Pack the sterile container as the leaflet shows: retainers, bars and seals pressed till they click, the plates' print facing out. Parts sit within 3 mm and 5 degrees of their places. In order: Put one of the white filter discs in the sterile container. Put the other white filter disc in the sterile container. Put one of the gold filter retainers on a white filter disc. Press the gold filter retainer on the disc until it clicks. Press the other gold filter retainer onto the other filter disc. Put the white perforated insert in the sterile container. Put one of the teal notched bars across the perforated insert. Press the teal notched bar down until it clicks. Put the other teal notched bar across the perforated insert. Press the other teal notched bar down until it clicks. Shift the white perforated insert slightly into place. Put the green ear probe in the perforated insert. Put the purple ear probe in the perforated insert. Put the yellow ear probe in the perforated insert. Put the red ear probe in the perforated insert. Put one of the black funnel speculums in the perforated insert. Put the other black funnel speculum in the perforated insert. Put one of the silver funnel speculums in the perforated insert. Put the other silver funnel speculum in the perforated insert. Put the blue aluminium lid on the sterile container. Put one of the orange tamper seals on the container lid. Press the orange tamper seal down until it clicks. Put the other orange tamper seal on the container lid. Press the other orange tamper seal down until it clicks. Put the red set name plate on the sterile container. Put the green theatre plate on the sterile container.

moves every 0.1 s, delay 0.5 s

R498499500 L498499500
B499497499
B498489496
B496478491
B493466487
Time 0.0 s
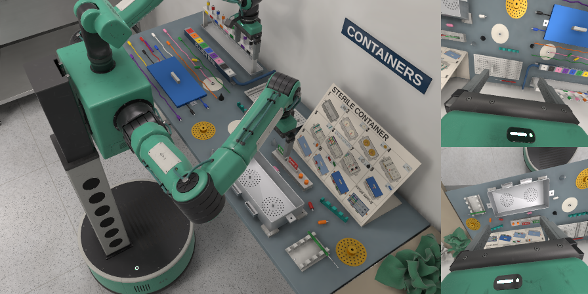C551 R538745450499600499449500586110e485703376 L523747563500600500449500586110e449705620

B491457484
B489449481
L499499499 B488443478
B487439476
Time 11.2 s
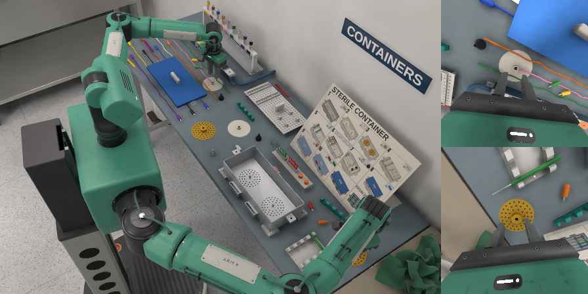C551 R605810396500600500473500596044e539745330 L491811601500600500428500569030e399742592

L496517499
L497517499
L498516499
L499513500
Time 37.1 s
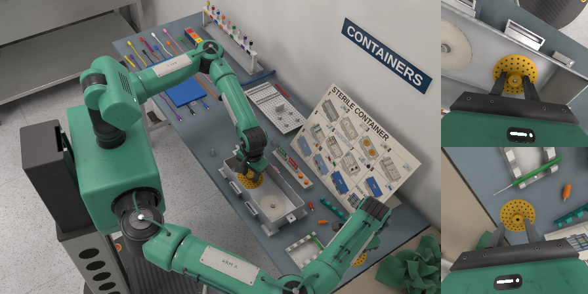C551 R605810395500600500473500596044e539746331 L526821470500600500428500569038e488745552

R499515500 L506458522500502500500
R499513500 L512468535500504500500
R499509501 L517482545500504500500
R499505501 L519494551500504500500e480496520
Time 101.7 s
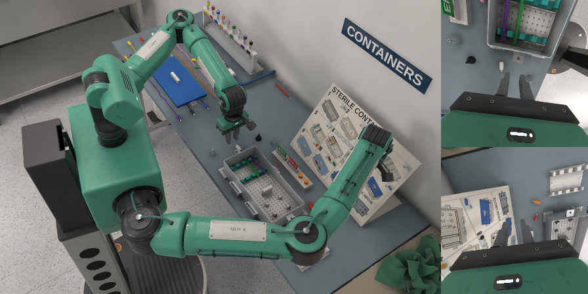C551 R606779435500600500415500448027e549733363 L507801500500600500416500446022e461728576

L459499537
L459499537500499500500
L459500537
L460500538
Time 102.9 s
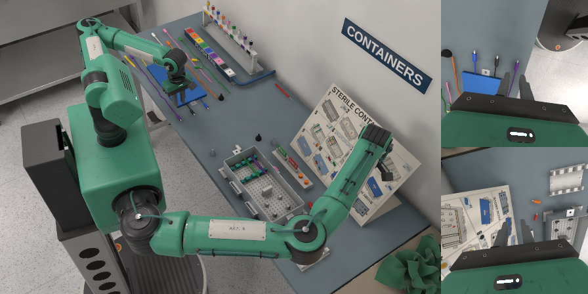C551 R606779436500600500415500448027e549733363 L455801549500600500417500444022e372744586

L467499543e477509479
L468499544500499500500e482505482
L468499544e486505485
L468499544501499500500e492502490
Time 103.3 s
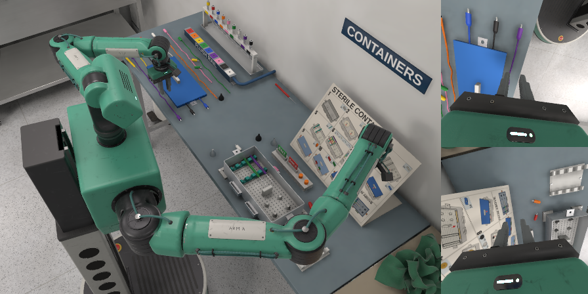C551 R606779436500600500415500448027e549733363 L440801567501600500418500443022e349753573

L469498545e495500494
L470498545501499500500e497499497
L470498545e500499500
L469498545501499500500e502499502
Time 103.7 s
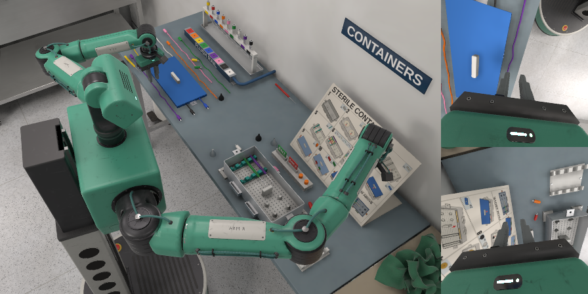C551 R606779436500600500415500448027e549733363 L428801584500600499419500442022e337758562

L469499545e504497505
L470499545501499500500e506495508
L471501544e508495510
L473507542501499500500e509495511
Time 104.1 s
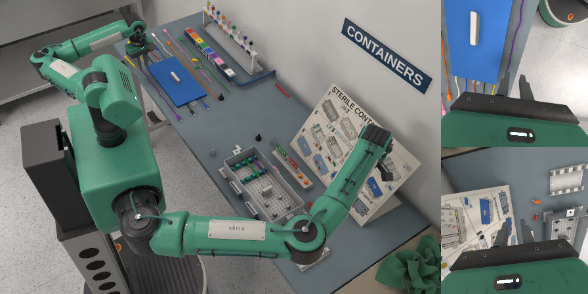C551 R606779436500600500415500448027e549733363 L413801606500600499420500441022e333758558

L479516531e508498509
L490525516e506502506
L498523505
L500511500
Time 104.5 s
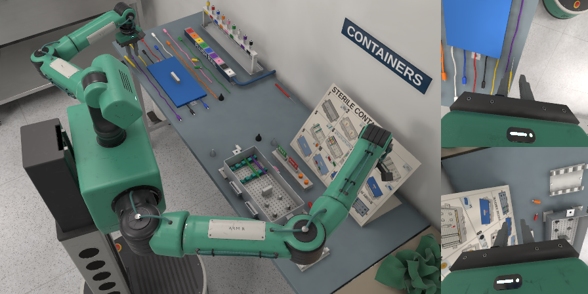C551 R606779436500600500415500448027e549733363 L399801626500600499420500440022e334758559

L500501499
hold
hold
hold
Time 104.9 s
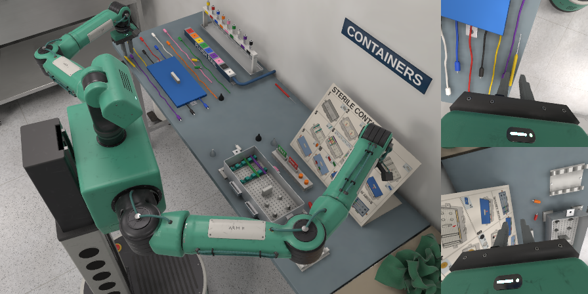C551 R606779436500600500415500448027e549733363 L392810637500600499421500439022e336757562

hold
L501498498
hold
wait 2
L500505499
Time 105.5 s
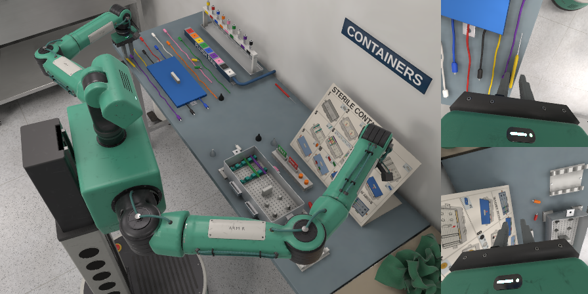C551 R606779436500600500415500448027e549733363 L392811637500600500421500439022e336757561

L500512499500501500500
L500516499500502500500
L499517498e501504500
L499515498e502505501
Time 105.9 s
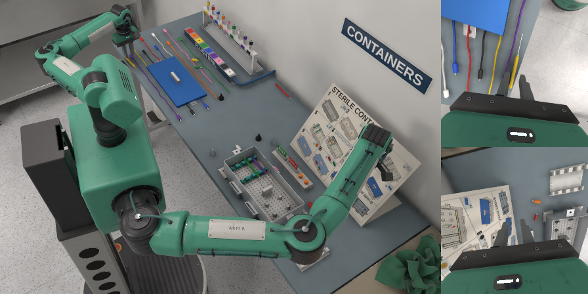C551 R606779436500600500415500448027e549733363 L392811637500600500421500439022e337757562

L499512499
L500508499
L500505499
hold
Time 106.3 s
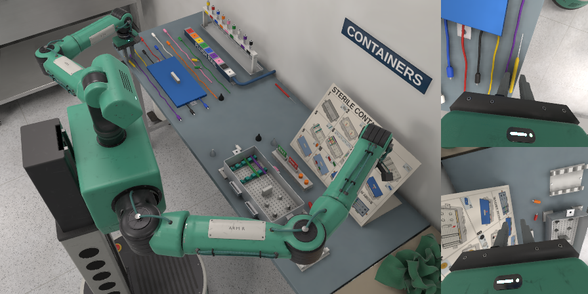C551 R606779436500600500415500448027e549733363 L393817637500600500420500441022e337757562

hold
L499499499500500500478
hold
hold
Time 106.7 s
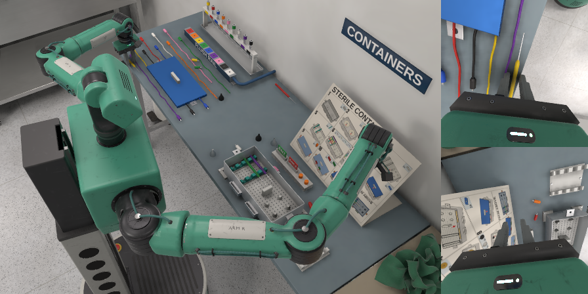C551 R606779436500600500415500448027e549733363 L392822637500600500420500441022e337759562

hold
L500499499
L500495499
L500488498
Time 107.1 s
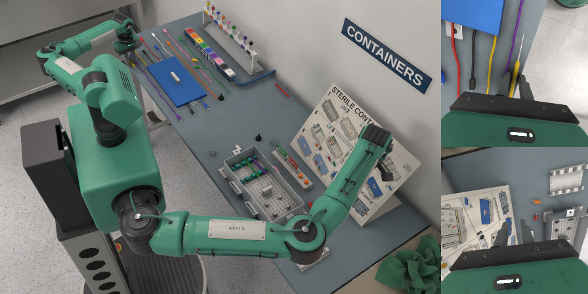C551 R606779436500600500415500448027e549733363 L392822637500600500420500441010e337759562

L502474495e499497500
L506461490e498499498
L514458480e498499498
L522463470500501500500e498498498
L529473462e499499499
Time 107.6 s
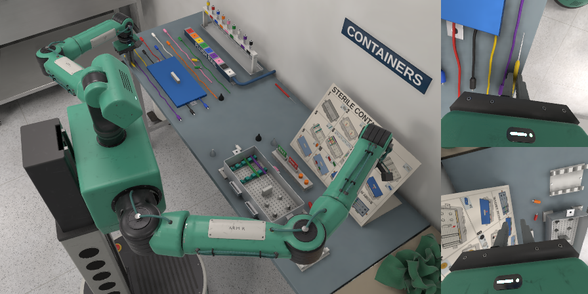C551 R606779436500600500415500448027e549733363 L392821637500600500420500441008e337758562

L532482458e500500500
L533490456e502500502
L534494455499501500500e503498504
L535497454e505499506
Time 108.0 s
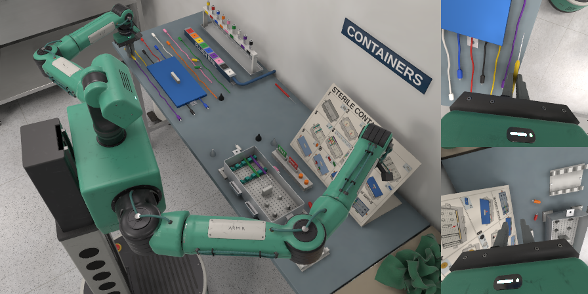C551 R606779436500600500415500448027e549733363 L397806631500600500420500441008e336758561

L535499454e509500509
L536499454500501500500e511498512
L536499455e513495515
L535500455e518494518
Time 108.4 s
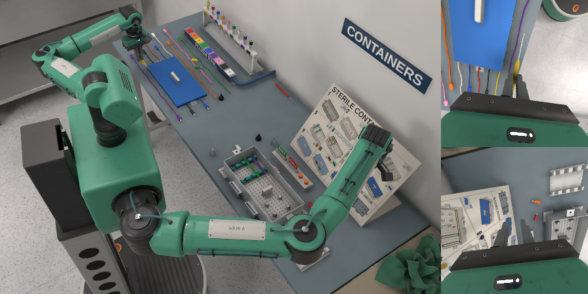C551 R606779436500600500415500448027e549733363 L411800613500600501419500441008e335758560

L535500454e523493521
L536499454499501499500e525491523
L535499454e530489525
L535499455500501500500e536487528
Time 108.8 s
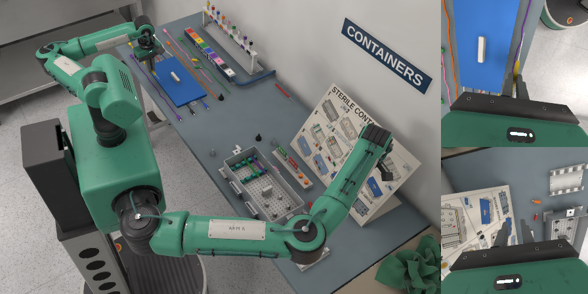C551 R606779436500600500415500448027e549733363 L426799594499600501418500443008e338757563

L535499455e544483530
L535499455e549481529
L535500454499501499500
L536498454
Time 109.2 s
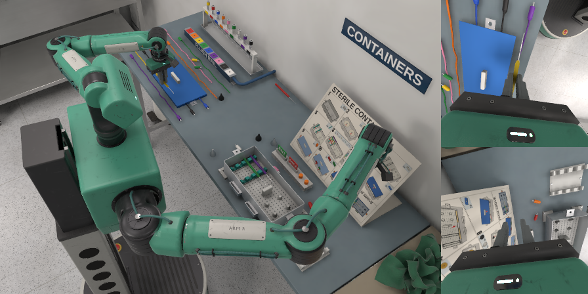C551 R606779436500600500415500448027e549733363 L441799575500600500418500443008e346754571

L535499454
L535499455500501500500e574478516
L535499455e576479511
L536498455e578480504
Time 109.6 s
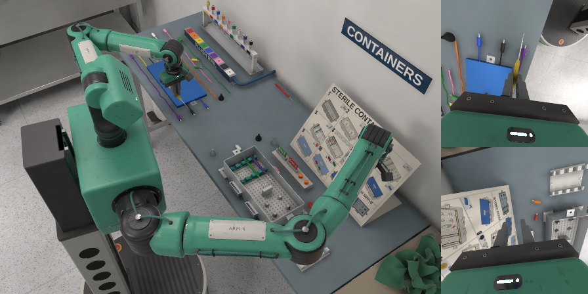C551 R606779436500600500415500448027e549733363 L455800556500600501417500444008e364748582

L535499454e578481497
L535499455499501499500
L535499455
L535499455500501500500
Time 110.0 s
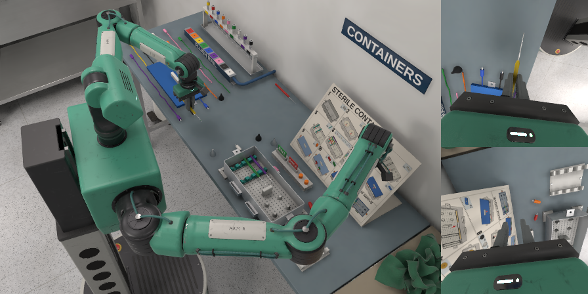C551 R606779436500600500415500448027e549733363 L470800537500600501416500445008e392739591

L535499455500501500500e568492476
L535499455e563491471
L534498455500501499500
L534498455
